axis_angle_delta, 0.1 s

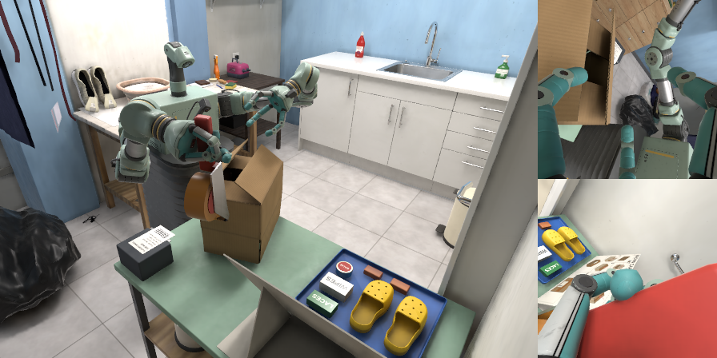R 778 -313 1213, 91 33 -23, 39 -87 30, 24, tips 0 1 136, -17 -12 96, 33 -20 84. L 516 -8 1150, -7 -88 -46, -4 -46 89, 100, tips 0 58 146, 50 -29 147, -51 -29 147. Base. Camera 1308 -697 1544, -63 60 -50, 68 73 1

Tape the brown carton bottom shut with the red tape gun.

right position: -0.2 0.2 -0.4; rotation: 0.16 0.99 0.00 1.0; gripper: 0.9; thumb: 0.0 0.7 -0.3; index: 2.7 2.9 -7.4; middle: -5.2 2.2 -6.4
left position: 0.5 -1.6 -0.8; rotation: 0.02 0.05 1.00 1.0; gripper: 10.1; thumb: 0.0 0.0 0.0; index: 0.0 0.0 0.0; middle: 0.0 0.0 0.0
base: 0.0 0.0 0.0
